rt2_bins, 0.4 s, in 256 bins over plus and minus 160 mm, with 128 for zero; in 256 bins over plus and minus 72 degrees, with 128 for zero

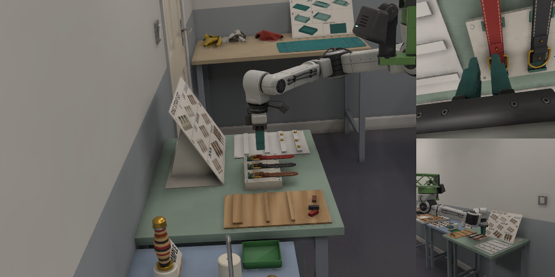R 844 -4 68, 0 0 -100, -21 98 0, 20. Base. Camera 489 1775 805, 27 -89 -36, -96 -26 -9

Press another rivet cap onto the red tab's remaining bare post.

0 77 73 127 128 128 128 201 128 128 128
